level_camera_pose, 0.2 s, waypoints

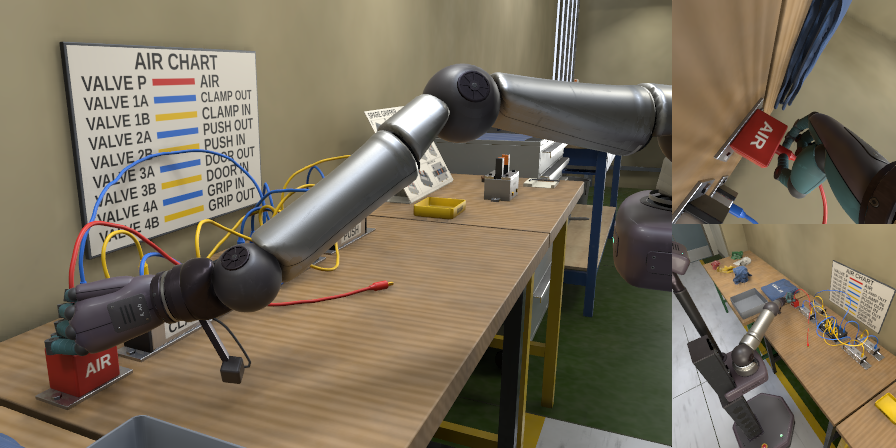R -321 291 674, -73 25 64, -64 8 -76, 1, tips 18 36 106, 19 59 109, 6 45 63, -10 43 56, -22 42 51. Base. Camera 366, 0 24 97, 100 2 0
R420573419427525564436508424001t500500500i500500500m500500500r500500500l500500500 B500500500

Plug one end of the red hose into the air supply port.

R420573419428526564436508424000t500503499i500496499m500500499r500499500
